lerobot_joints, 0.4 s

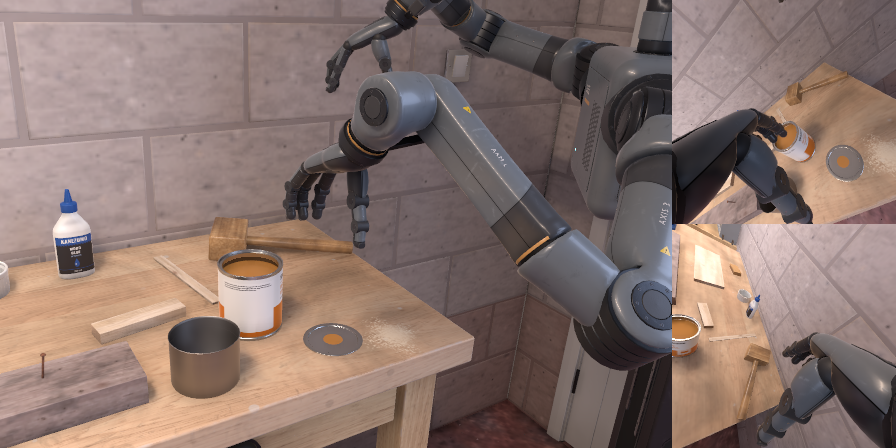R joints 85 58 -49 104 -110 95 -121, 534 -56 370, 0 0 -100, 100 0 0, 96, tips 17 -13 122, 29 106 123, 6 107 125, -18 107 121. L joints 6 53 13 130 71 -86 -7, 495 306 233, 8 3 -100, -77 63 -5, 96, tips 17 16 120, 28 -97 125, 6 -101 125, -17 -100 121. Torso joints 730. Camera 309 1091 551, 21 -91 -37, -97 -24 5
{"right_j1.pos": 84.9, "right_j2.pos": 58.2, "right_j3.pos": -48.8, "right_j4.pos": 103.7, "right_j5.pos": -109.8, "right_j6.pos": 94.8, "right_j7.pos": -120.9, "right_grip.pos": 100, "right_thumb_x.pos": 16.8, "right_thumb_y.pos": -12.7, "right_thumb_z.pos": 121.9, "right_index_x.pos": 29.1, "right_index_y.pos": 106.0, "right_index_z.pos": 123.5, "right_middle_x.pos": 5.6, "right_middle_y.pos": 107.0, "right_middle_z.pos": 124.6, "right_ring_x.pos": -18.0, "right_ring_y.pos": 106.8, "right_ring_z.pos": 121.1, "left_j1.pos": 5.9, "left_j2.pos": 53.5, "left_j3.pos": 12.8, "left_j4.pos": 130.4, "left_j5.pos": 70.6, "left_j6.pos": -86.4, "left_j7.pos": -7.2, "left_grip.pos": 100, "left_thumb_x.pos": 16.9, "left_thumb_y.pos": 16.5, "left_thumb_z.pos": 120.0, "left_index_x.pos": 28.2, "left_index_y.pos": -97.1, "left_index_z.pos": 124.9, "left_middle_x.pos": 5.6, "left_middle_y.pos": -100.5, "left_middle_z.pos": 124.6, "left_ring_x.pos": -17.3, "left_ring_y.pos": -99.5, "left_ring_z.pos": 120.6, "t1.pos": 730.1}

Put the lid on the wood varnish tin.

{"right_j1.pos": 84.9, "right_j2.pos": 58.2, "right_j3.pos": -48.8, "right_j4.pos": 103.6, "right_j5.pos": -109.8, "right_j6.pos": 94.8, "right_j7.pos": -120.9, "right_grip.pos": 100, "right_thumb_x.pos": 16.8, "right_thumb_y.pos": -12.7, "right_thumb_z.pos": 121.9, "right_index_x.pos": 29.1, "right_index_y.pos": 105.9, "right_index_z.pos": 123.5, "right_middle_x.pos": 5.6, "right_middle_y.pos": 107.0, "right_middle_z.pos": 124.6, "right_ring_x.pos": -18.0, "right_ring_y.pos": 106.8, "right_ring_z.pos": 121.1, "left_j1.pos": 8.8, "left_j2.pos": 51.7, "left_j3.pos": 4.7, "left_j4.pos": 121.8, "left_j5.pos": 79.9, "left_j6.pos": -83.5, "left_j7.pos": -37.1, "left_grip.pos": 84, "left_thumb_x.pos": 17.0, "left_thumb_y.pos": 3.5, "left_thumb_z.pos": 123.1, "left_index_x.pos": 28.2, "left_index_y.pos": -94.1, "left_index_z.pos": 124.9, "left_middle_x.pos": 5.6, "left_middle_y.pos": -94.4, "left_middle_z.pos": 124.5, "left_ring_x.pos": -17.3, "left_ring_y.pos": -94.5, "left_ring_z.pos": 120.6, "t1.pos": 730.1}
